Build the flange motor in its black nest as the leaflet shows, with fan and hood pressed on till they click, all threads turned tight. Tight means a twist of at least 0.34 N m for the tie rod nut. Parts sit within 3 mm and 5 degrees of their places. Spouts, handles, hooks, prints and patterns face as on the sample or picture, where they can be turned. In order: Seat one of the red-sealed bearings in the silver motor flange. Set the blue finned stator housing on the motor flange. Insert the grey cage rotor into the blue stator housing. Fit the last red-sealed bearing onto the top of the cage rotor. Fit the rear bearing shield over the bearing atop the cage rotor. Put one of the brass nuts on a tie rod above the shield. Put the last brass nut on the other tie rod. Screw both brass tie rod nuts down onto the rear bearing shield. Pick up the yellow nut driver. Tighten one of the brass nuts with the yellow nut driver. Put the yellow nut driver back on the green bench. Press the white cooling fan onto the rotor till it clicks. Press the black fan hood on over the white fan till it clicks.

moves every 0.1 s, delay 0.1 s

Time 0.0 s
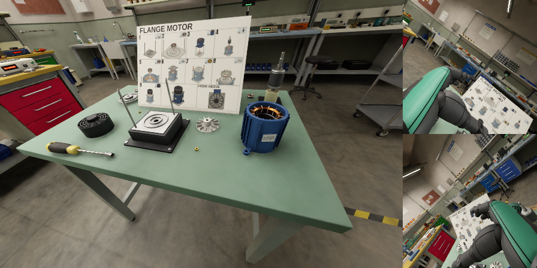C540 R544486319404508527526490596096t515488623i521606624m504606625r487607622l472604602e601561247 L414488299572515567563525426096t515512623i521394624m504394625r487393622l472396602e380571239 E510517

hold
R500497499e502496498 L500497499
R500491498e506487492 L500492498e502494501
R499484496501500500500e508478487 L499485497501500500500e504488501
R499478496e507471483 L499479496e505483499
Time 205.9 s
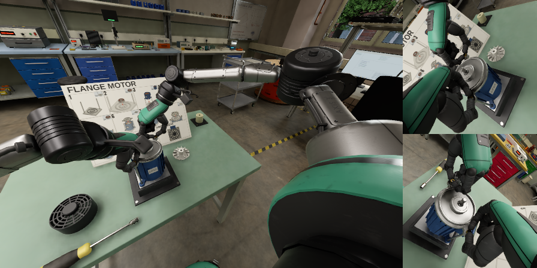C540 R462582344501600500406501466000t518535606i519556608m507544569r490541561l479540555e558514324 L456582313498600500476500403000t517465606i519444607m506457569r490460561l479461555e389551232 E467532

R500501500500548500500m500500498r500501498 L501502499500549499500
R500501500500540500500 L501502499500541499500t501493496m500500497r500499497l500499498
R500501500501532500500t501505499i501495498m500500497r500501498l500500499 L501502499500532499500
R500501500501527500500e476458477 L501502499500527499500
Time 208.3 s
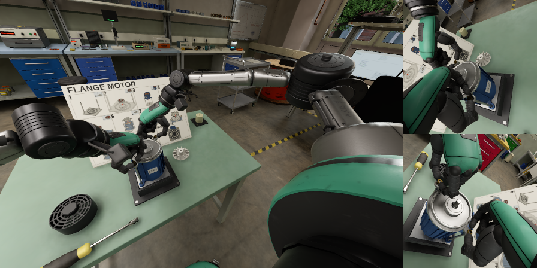C540 R462582343501600500410501456004t518533607i518561608m506543573r490540564l478540558e558520326 L456583312499600501486501401004t517468606i518440607m506456571r490460563l479461557e389549232 E467532

R499499499500443501500r500500502l501499502e449508507 L499502500500443500500i499497502
R499501499499449500500t500504500i500496500 L499502500500449500500t501496500i500502502m500500503r500500503l500500503
R500501499500469500500t500505500i501496501 L499501499499469501500t501495500i500503501
Ri501496501 Li500504501m500500503
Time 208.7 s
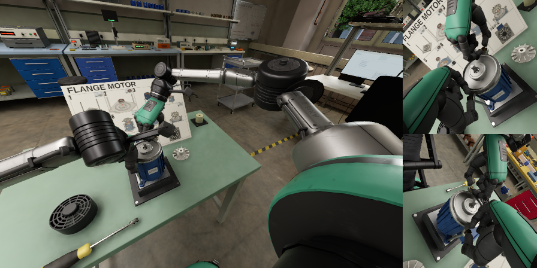C540 R461582343499600499455499411001t518534607i518559607m506543574r490540566l479539560e543523328 L456583312500600502548502413002t517466606i518441608m506457572r490460565l479461558e396549242 E467532

Rt500498499i501495500e498495499 L500501499t500502500i501505500
R500501500501501499500t500498499i500499499 L500501500499501501500t500502500i500501500
R500501500501502499500t501502498i500497498m500500499r500500499l500500499 L500501500499502500500t500499499i501503498m500500499r500500499l500500499
R500501501500510499500t500504498i500497498m500500497r500500497l500500497 L501501500499509500500t501495497i501505496m500500497r500500497l501500497
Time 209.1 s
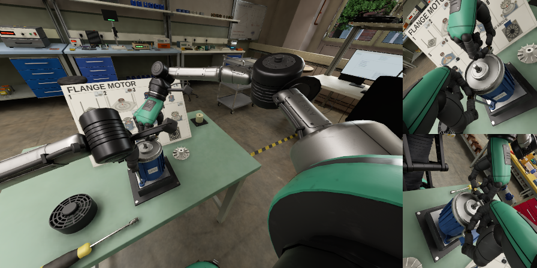C540 R462582343500600500457500410000t517534606i519556607m506543574r490540566l479539560e541522327 L456582312499600501551501414001t518466606i519443608m506457574r490460566l478461560e398549244 E467532

R501501501500529499500t500505498i500496498 L501501500499529500500t500494497i501506496e483497480
R501501501501547499500m500500497r500500497 L501501500499548500500i501505497m500500497r500500497
R501501501501556500500m500500497r500500497l501501498 L501502500499557500500t500493497i501506498m500500497r500500497l501500497
R501501501501557500500t501505498i501495497m500500497r500500497l501501498 L502501500499557500500m500500497
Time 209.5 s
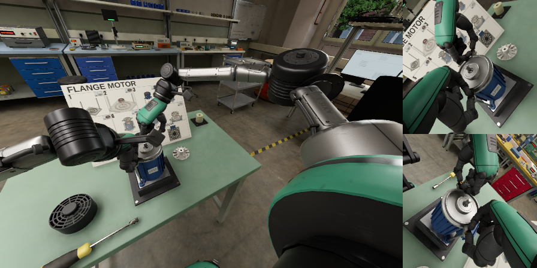C540 R462582343501600500421501439000t517535606i519556607m506543571r490540563l479539557e550519327 L456582312499600500506500400000t518465606i519444607m507457571r490460563l479461557e393548237 E467532

R501501501500552500500i501494497m500500497r500500497l501501498 L502502500499552499500m500500497r500500497e491500484
R500502500500548500500t501506498m500500497r500500497l500500498 L501502500500548499500i501506497m500500497r500500497l500500498
R500501500500541501500e494453479 L501502499500541499500
R500501499501532501500i501494497m500500497r500501498l500500498 L501502499500532499500m500500497r500499497l500500498
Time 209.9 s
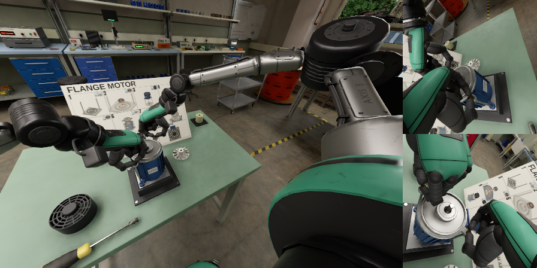C540 R462582344500600499401501514000t517535606i519555608m506543566r491540559l479540554e559502319 L456583313499600501433500425000t517465606i519444607m507457567r491460559l479461553e388549230 E467532

R501501500501527500500e476458477 L501502499500527500500
R501502500500525499500e483474484 L501501499500526500500
R501502500500526499500t501507497m500501498r499501498l500501498e491490493 L502501500499526500500t502493496m500499498r499499499l500499499
R501502500500529499500e495498499 L502501499499529500500
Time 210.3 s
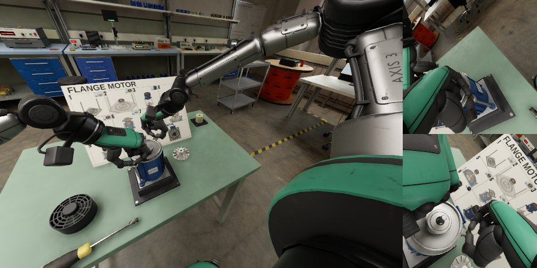C540 R462582344501600499413501550000t517535606i519555608m506544564r490541558l479541552e553490312 L457583313499600501410499456000t517465606i519444607m507456564r490459557l479460552e391551235 E467532

R500502500501532500500e494502503 L502501499500532500500
R500501500501533500500t501506498r500501500e492506506 L502501499500533500500t502493497i501505498m500499499r500499499
R500501500501524500500t500503499i500497499e495508507 L502501499499524500500t501497499i501502499
Rt500499500i500501500r500500501e500508506 L501501499t499500500i500499500m500500501r500501500
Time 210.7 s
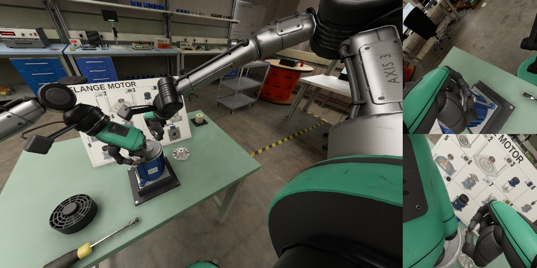C540 R462582344500600499441501581000t517535606i519555608m506544563r490542556l478541551e551492314 L457583312499600501400499496001t517465606i519445607m507455563r490458556l479460552e396551242 E467532

R499501500500500500500r500499500e504508505 L501501499500501500500t500501500m500501501r500501500
R499501500500497500500t500498500i499502500e506509506 L501501500500497500500t500502500i499497500
R499501500500486500500t500497500i499503500e517519510 L500500500500486500500t500503500
R499501500500470500500 L500500501500471500500t500502500
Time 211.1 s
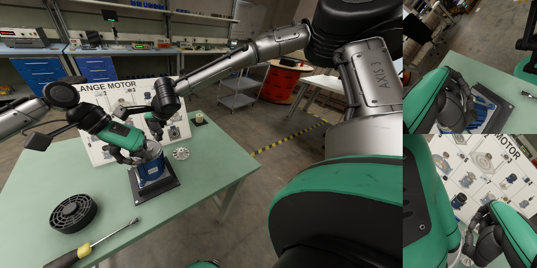C540 R462582344501600500435501576003t517533606i518557608m506544563r490541556l478541551e555497317 L457583312499600501401499489003t517467606i518442607m507456564r490459557l479460551e396551240 E467532

R500501499499461500500e525523508 L500501500500462500500i499498500m500500501r500500501l500500501
R500498499500461501500t501500500i500502500m500499503r500499502l500499501 L499499500501461500500t501499500i500498500m500501505r500502503l500501503
R500499500500463501500t501502501i500502500m500500506r500498503l500498505 L499499500501463500500r500501502
R499500500500464501500m500498507r500500506l500499504 L499500500501464499500m500500506r500499504l500501504
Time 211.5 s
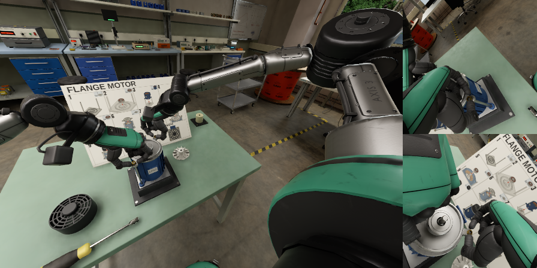C540 R462582343501600500405501532005t517532606i518560608m506544566r490540558l478540552e563507321 L457583312498600501421499439004t517468606i519441607m507457567r490460559l478461554e389550232 E467532

R499500500500462501500m500500506r500500504 L499501501500462499500i499498501m500500503r500499504l500500503e496503492
R500500500500458501500m500500505l501500502 L499501501499459500500l501500502
R500500500499455500500m500500502r500500502 L499501500499455500500
R500500499499450500500m500500502r500500502l500500502e470514510 L499502500500450500500i499498502
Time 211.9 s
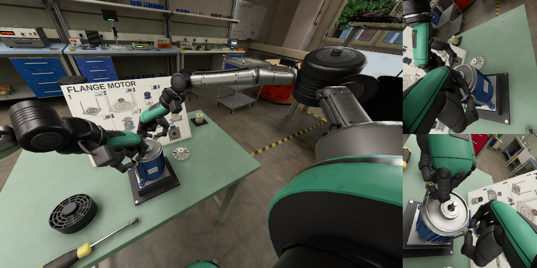C540 R462582343501600500404501474004t518533607i518561608m506543572r490540562l479540556e562519325 L457582312499600500468500405004t517467606i518440607m507457570r490459563l479461557e388550231 E467532

R499500499500445501500m500500502r500500502l500500502 L499502500500446500500
R499500499500443501500r500500502e451508506 L498502499500443501500i499497502
R500501499499450501500r500500502l500500502 L499502499500449501500
R500500499499470500500 L500502500499470501500
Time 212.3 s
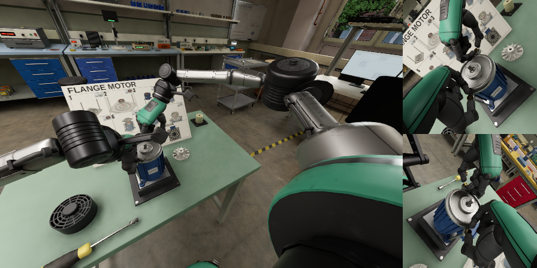C540 R462582343500600500443500418003t518533607i518560607m506543574r490540565l478540558e548523328 L456583312500600501536501407004t518467606i518440607m507457570r490459563l479461557e394550239 E467532

R500500499 Le506497509
Ri500502501 L500501499
Ri499502501l501499501
R500500500501500500500t500503500i500498501e500495499 L500501500499500500500t500496500i500503500m500500504r500500503l500500503
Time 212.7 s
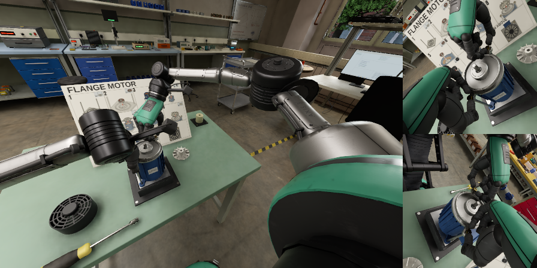C540 R462582343500600499457499410003t518533606i519559607m506543574r490540566l478540559e540523328 L456583312499600501551501414005t518467606i518438608m507457570r490459563l479461557e398549244 E467532

R500501500501499500500t500505500i500496501 L500501500499499500500t500495500i501505500
L500501499499498500500
Rt500499500i501496501 L500501499499500500500t500502500i501505500
R500501499500501500500t500499499i500499499 L500501500499502500500i500501500
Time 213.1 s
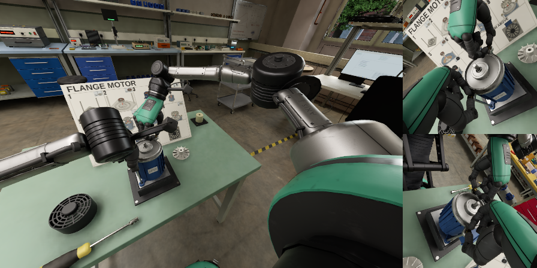C540 R462581343500600500458500409000t518536607i519556608m506543574r490540566l479539560e540521327 L456582312499600501552501415000t518464606i519442608m507457574r490459566l479461560e398549244 E467532

R500501500500502500500t500502498i500497498m500500499r500501499l500500499 L501501500499503500500t500500498i500503498m500500499l500500499
R500501500500509499500t500504498m500500497r500500498l500500498 L501501500499509500500t501496498i501505497m500500497r500500497l500500497
R500501501500529499500t500505498i500497499r500500497l500500497 L501501500499529500500t501494497i501506496l501500497
R500501501501548499500m500500497r500500497 L501501500499548500500m500500497r500500497e477499468
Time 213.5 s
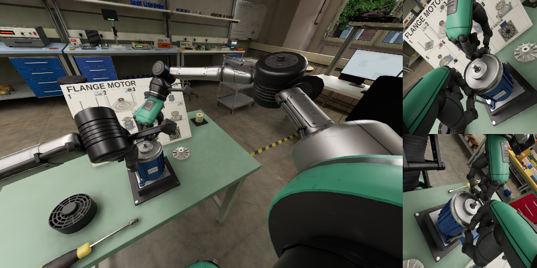C540 R462582343500600500449500414000t517535606i519556607m506543572r490540565l479539559e541521327 L456582312499600500543501410000t518465605i519444607m507457572r490459564l478461558e397549243 E467532

R501501501501556500500i501497499m500500497l501501498 L501501500499556500500t500493497i501506497m500500497r500500497l501499498
R501502501501556500500t501504499r500501498l500501498 L502501500499556499500m500500497l501500498
R501502500500552500500t501504498i501496498m500500498 L502501500500553499500m500500497r500500497l500500498
R500502500500548500500t501505498m500501498r500501498l500501498 L501502500500549499500t501494497m500500497r500500497l500500498
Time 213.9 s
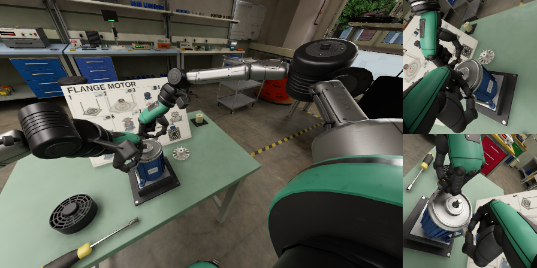C540 R462582344501600500401501484000t517535606i519556608m507543569r490541561l479540556e560511323 L456583313498600500459499409000t517465606i519444607m507457568r490460561l479460555e388549231 E467532

R500502499500540500500t501506498i500495497m500500497r499501498l500501498 L501501500500541499500
R500501499501531500500e480451476 L501501500500532499500m500500497r500499497l500499498e503501505
R500501500501526500500t502507498i501494497m500500497r500501497l500501498e476458477 L501501499500527499500
R501501500501525499500e483474484 L501501499500525500500
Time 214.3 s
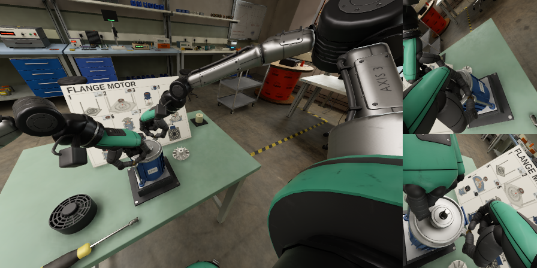C540 R462582344500600499406500533000t517535606i519556608m507544566r490542559l478541554e555493314 L456583313499600501420500440000t517465606i519444607m507457565r491459557l479460552e389550232 E467532

R501501500500526499500e491490493 L502501499500526500500m500499498r499499499l500499499
R500502500500529499500i501493496m500501498r500501498l500500498e494498499 L502501499499529500500
R500502500501532499500e493503503 L502501499499533500500
R500501500502533500500t501506498i501494497e492506506 L502501499500534500500i501505498m500499499r500499499
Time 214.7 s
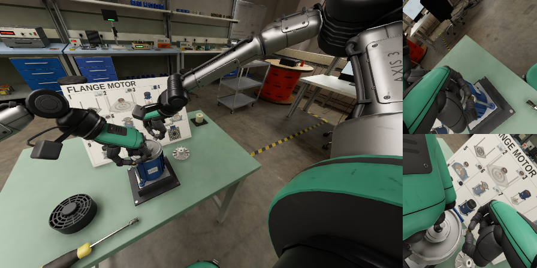C540 R462582343501600499427502568000t517535606i519556608m507545563r490543556l478541551e553491313 L457582312499600500403499477000t517465606i519444607m507456563r490458557l478459552e394551238 E467532

R499501500501524500500t501503499i501497498m500500501l500500501e494508507 L502501499500524499500t501497498i501502499
Rt500499500i500501500m500499501r500499501e498509507 Lt500500499i500499500m500500501r500501500
R499501500500501499500 L501501499500501500500t500501500m500501501r500501500
R499501501501497499500t500498500i499502500e505509506 L501501499500498500500t500502500i499497500
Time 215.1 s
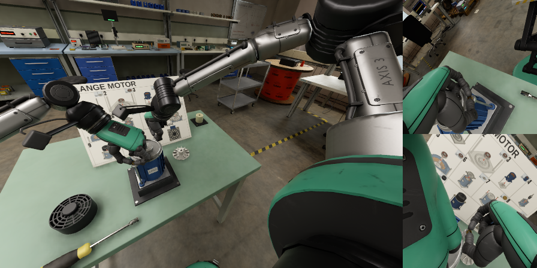C540 R462582343500600499442501582001t517535606i519556608m507544564r490542557l478541552e552494315 L457583312499600501400499497001t517466606i519444607m507455563r490459556l478459551e397551242 E467532

R499501500501485500500t500497501i499503500e517521511 L501500500500486500500t500502500
R499501500500470500500 L500500501500471500500t500502500
R500500501499462500500t501498500e525523508 L499500501500462500500
R500499500500461501500t501500500i500502500m500500504r500500502l500500501 L499499500500461500500i500498500m500500502r500500502l500501501
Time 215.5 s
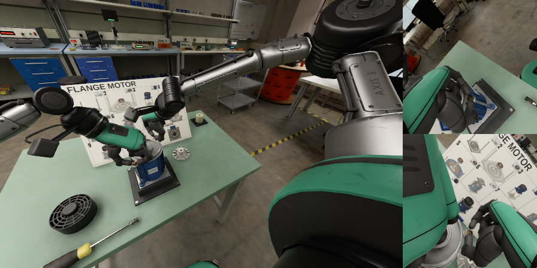C540 R462582343501600499417502556005t517532606i518559608m507544564r490542557l478541552e560502319 L457583312499600500407499462004t517468606i518442607m507456564r490459556l478459551e392551235 E467532

R500499500500463501500t501501500m500500505r500499504l500500502 L499499500501463500500t501499500m500501504l501502502
R499499500500464501500t500502500m500500506l501498505 L499500500501464500500m500501505l501502503
R499500500499461501500m500500506 L499501500500462500500r500500502
R500501500499458500500r500500502l500500503 L499501500500459500500
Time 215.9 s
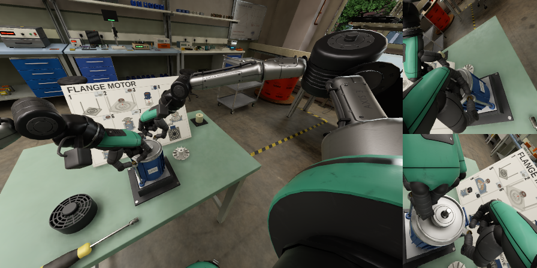C540 R462582343501600500400501505004t518533606i518561608m507544571r490541561l478540556e564514323 L457583312499600501440500420004t518467606i519440607m507457568r490459559l479461554e388549230 E467532

R500501500500455500500r500500502l500500502 L499501500500455500500i499498501r500500502l500500501e503500505
R500500499500450501500e471515510 L499501500500450500500i499498502r500500502l500500501
R499499498499445501500m500500501r500500502 L499502500500446500500
R499499498499443501500r500500502l501500501e451506505 L499502500500443500500r500501501
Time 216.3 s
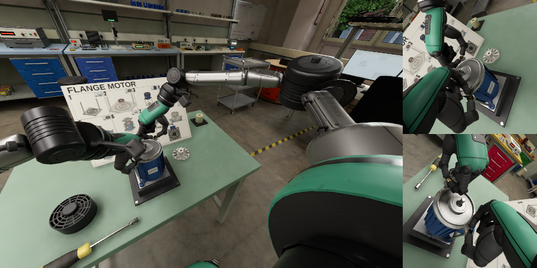C540 R462582343501600500421500439004t518533606i518561608m507544573r490541563l478540558e553522327 L456583312500600501506501400003t518467606i518440607m507457569r490459561l478461555e391549235 E467532

R500501499500450501500t500503500i500496500r500499503l501499501 L499502499499449501500t500497501i500502502m499500506r500501505l500500504
R500501499500469500500t500504501i500496501 L499501499499469501500t500496501i500503501
Ri500496501 L500501499499488501500i501504501
Rt500498500i501496500 L501501499499498501500t500499500i501505500m500499501
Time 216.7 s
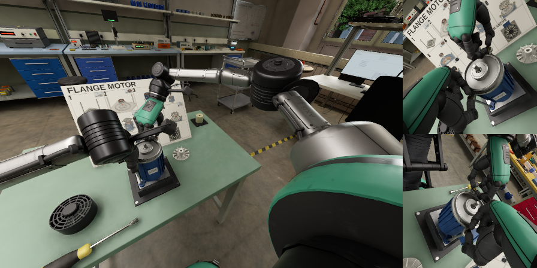C540 R462582343499600499458499409000t517536607i518556608m507543574r491540566l479539559e540523327 L456583312500600501552501415000t518464607i518442608m506457574r490460566l478461559e398549244 E467532

R500501500501502499500 L501501500499502500500t500502500i500501500
Rt500501498i500498498 L500501500499503500500t500499499i500503498r500500499
R501501501501509500500t500505498i500498498m500500498r500501498l500501498 L500501499499509500500t500497498i500503497m500500497r500500497l501500498
R501501501501529500500i500497498m500500497r500500497l500500497e528489499 L501501500499529500500t500496498i501505498
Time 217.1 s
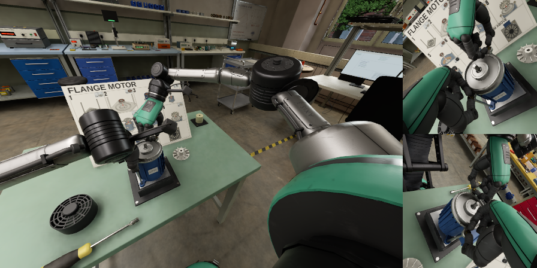C540 R462582343500600500453500412000t517535606i519555607m507544573r491540566l479539559e542523328 L456583312499600501547501412000t518465606i519444608m506457573r490460565l478461559e397549243 E467532

R501501501501548499500i501495498 L501501500498548500500i501504498m500500497r500500497l501500497
R501501501500556499500m500500497r500500497l500500498 L501501500499556500500i501505498m500500497r500500497e478499468
R501502501500556500500t501505498i501494497m500500497r500500497l501501498 L502502500499556500500t501495498m500500497l500500498
R501502501500552501500t501506498i501493497m500500497l501501498 L502502500500553499500t501495497i501506497m500500497r500500497l500500498
